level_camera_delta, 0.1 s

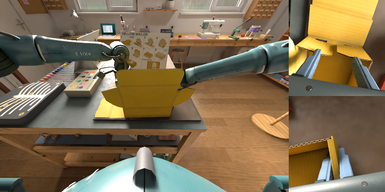R 124 366 413, 0 85 53, 100 -2 3, 10. L -90 320 362, 0 100 1, -3 -1 100, 63. Base. Head 0 42. Camera 408, 0 67 75, 100 0 0

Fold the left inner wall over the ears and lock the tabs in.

R500520500499500497497 L498509499498500500502 B500500500
